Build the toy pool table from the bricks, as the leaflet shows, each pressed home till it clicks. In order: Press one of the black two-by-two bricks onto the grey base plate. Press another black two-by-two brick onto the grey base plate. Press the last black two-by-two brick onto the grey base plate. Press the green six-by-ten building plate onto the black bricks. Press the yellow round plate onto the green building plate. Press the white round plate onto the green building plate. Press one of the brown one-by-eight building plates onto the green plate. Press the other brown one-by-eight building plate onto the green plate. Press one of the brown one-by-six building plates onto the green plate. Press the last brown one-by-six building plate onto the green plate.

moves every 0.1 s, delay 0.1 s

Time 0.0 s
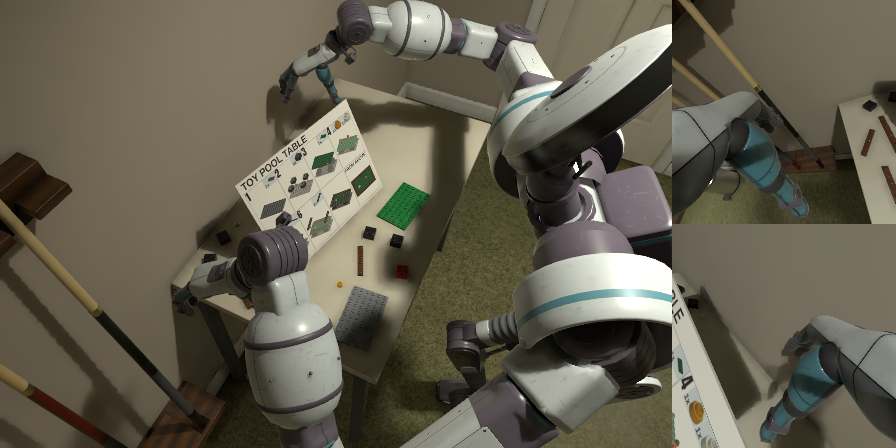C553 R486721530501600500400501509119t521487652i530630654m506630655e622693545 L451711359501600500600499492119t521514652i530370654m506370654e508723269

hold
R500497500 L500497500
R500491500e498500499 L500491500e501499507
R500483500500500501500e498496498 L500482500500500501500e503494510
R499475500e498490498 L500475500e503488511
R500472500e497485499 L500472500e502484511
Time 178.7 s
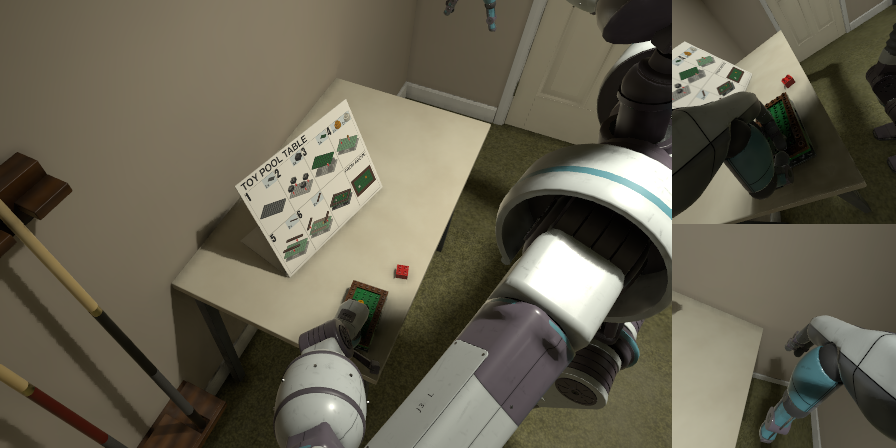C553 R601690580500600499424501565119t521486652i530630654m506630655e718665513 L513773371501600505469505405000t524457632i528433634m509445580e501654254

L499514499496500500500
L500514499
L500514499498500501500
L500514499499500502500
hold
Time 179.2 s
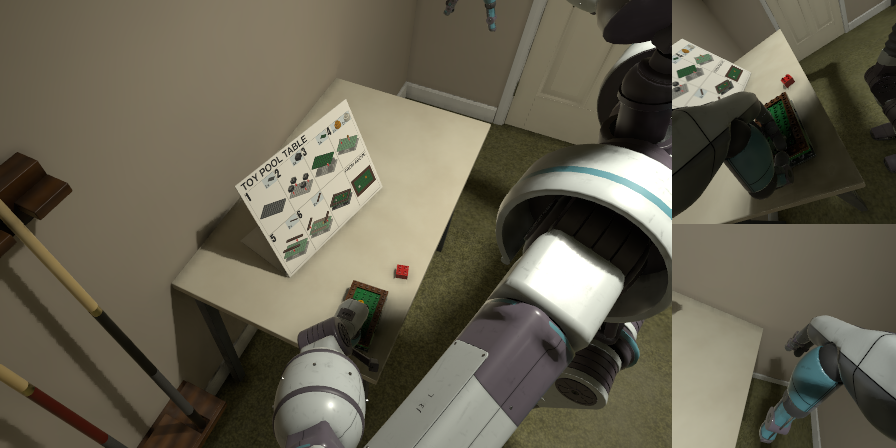C553 R601690580500600499424501565119t521486652i530630654m506630655e718665513 L513773371502600503469503405000t524457633i528433634m509445580e501655254

hold
hold
L499500500
L499499499t501492498i501506498m500499499
L499500500t500498498i500502498m500500499
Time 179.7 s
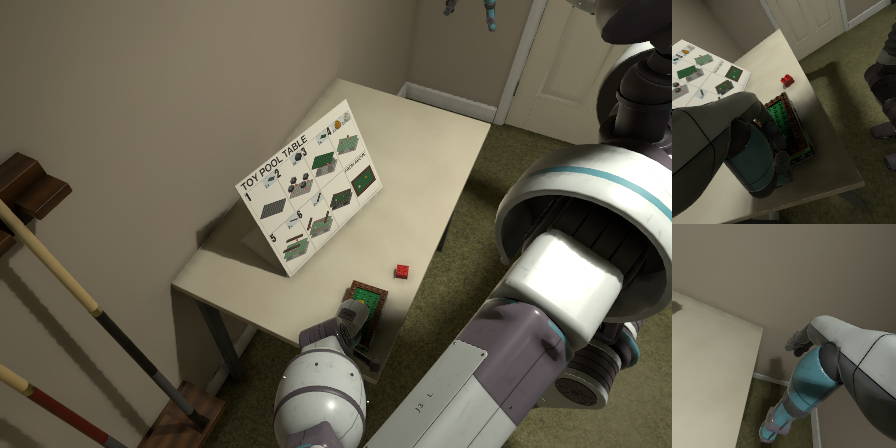C553 R601690580500600499424501565119t521486652i530630654m506630655e718666513 L513773371501600502468503405000t524456633i528432636m509445580e501654254

L500500499t500502499i500500499m500501500
Lm500501501
Lt500503500i500499499
Li500498499
Lt500503500i500497500
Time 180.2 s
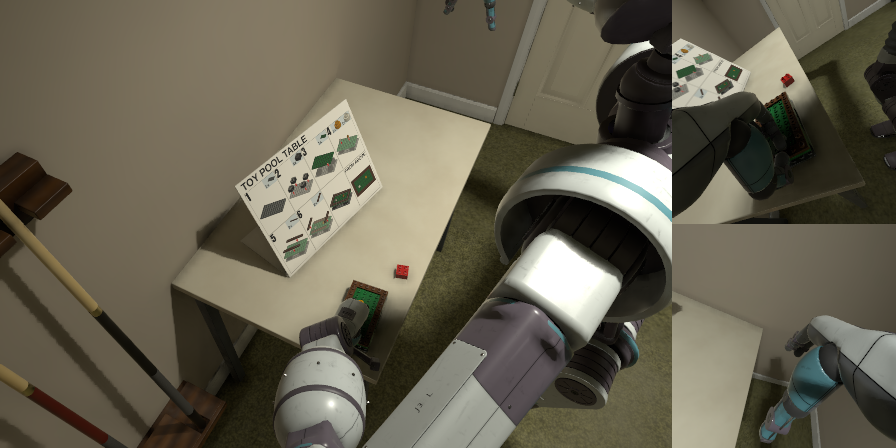C553 R601690580500600499424501565119t521486652i530630654m506630655e718665513 L513773371500600502469502405000t524458633i528432634m509445580e501654254

Li499495501m500500504
Lt500501500i499495501m500500507
Lt500499501i499496501m500500507
L501499500m500500507
L501490500m500500506
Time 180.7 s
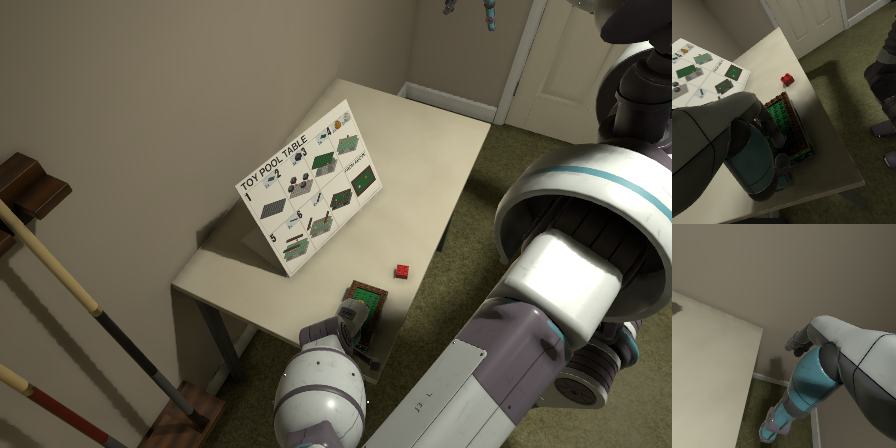C553 R601690580500600499424501565119t521486652i530630654m506630655e718665513 L513773371500600502469502405004t524460633i527426635m509445587e501654254

L500479500499500500500i500499500m500501504
L499466497m500500503
L499459492499500500500t500501500i500498500
L499458483499500500500t500505500i499495500
L499463474t500508500i499492500
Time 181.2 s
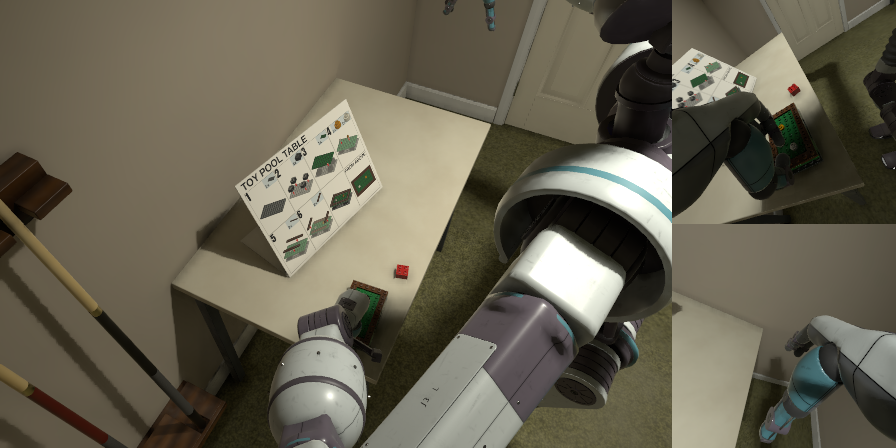C553 R601690581500600499424501565119t521486652i530630654m506630655e718665513 L512758368500600500469500405004t524459634i527424635m509446593e501642252

L497468466499500500500t500511500i498490500
L497471462t501510499i499489500
L496473460t500512503i498489502
L496475461499500499500t499511508i498489508
L496480467t497512514i497490513
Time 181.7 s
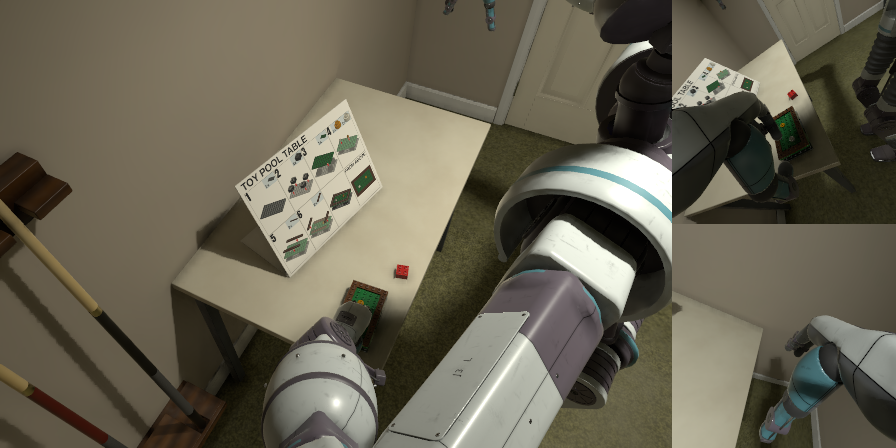C553 R601690581500600499424501565119t521486652i530630654m506630655e718665513 L511741350499600500469499405027t524475635i524408637m509446593e507609249

L497485475499500500500t498509514i498490516
L498493486t501511512
L499498495i500497505
L500501499499500499500i500496501
hold
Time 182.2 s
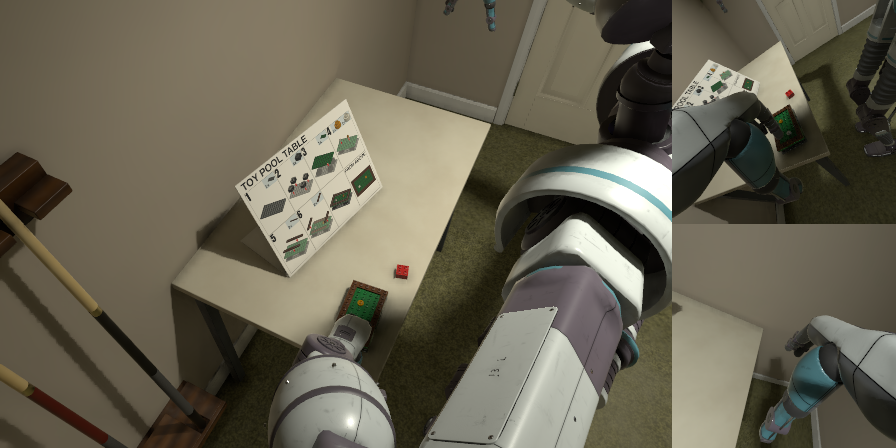C553 R601690580500600499424501565119t521486652i530630654m506630655e718665513 L510736341499600499469499405050t524491653i522396654m509446593e516598245

L500500500t500502500
Lt498501500
hold
Lt498500500
hold
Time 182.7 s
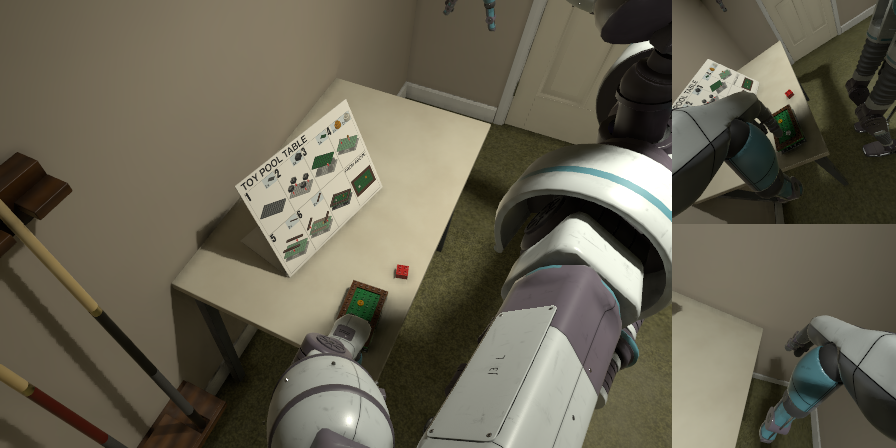C553 R601690580500600499424501565119t521486652i530630654m506630655e718665513 L510735341500600498469498405053t522492654i522392654m509446593e516598246

hold
hold
hold
hold
hold
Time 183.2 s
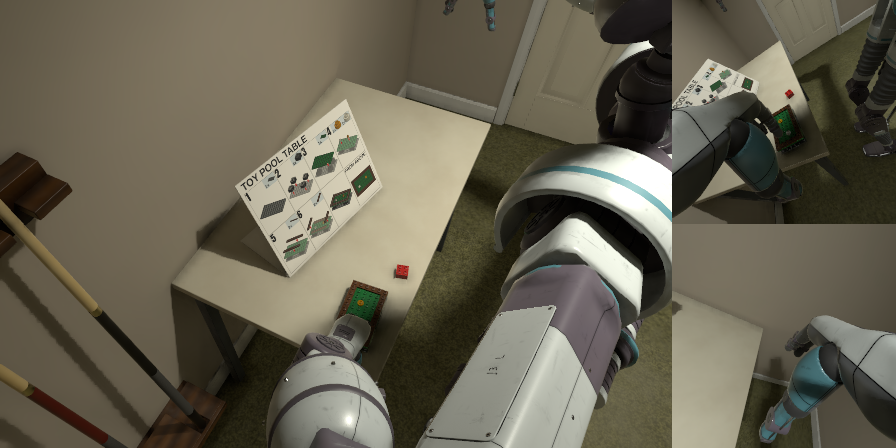C553 R601690580500600499424501565119t521486652i530630654m506630655e718665513 L510736341500600498469498405053t522492653i522392654m509446593e516598246

hold
hold
hold
hold
hold
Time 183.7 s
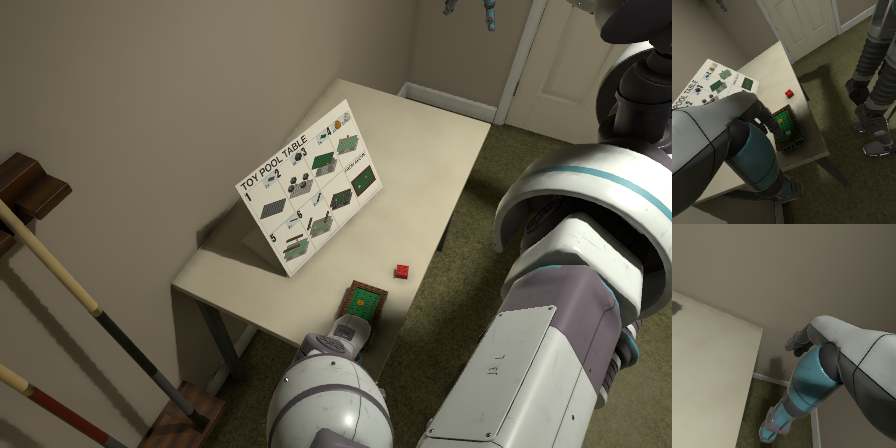C553 R601690580500600499424501565119t521486652i530630654m506630655e718665513 L510736341500600498469498405053t522492653i522392654m509446593e516598246

done
